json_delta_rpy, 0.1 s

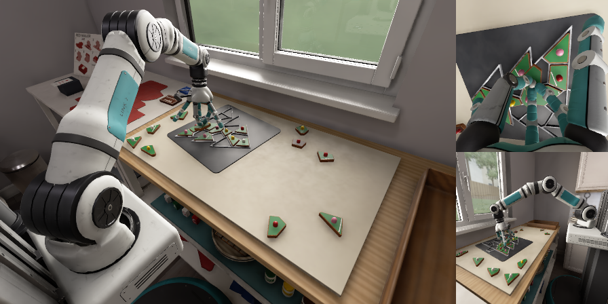R 602 295 85, -22 -9 -97, 90 36 -24, 10, tips 0 -13 147, 106 -34 135, 8 11 146, -8 10 147, -103 -34 138. Base. Camera 47 -372 613, 56 53 -63, 64 -76 -7

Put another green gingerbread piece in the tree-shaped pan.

{"arm": {"grip": 0.00}, "base": {"forward": 0.3, "left": 1.9, "turn_left": 0.0}}
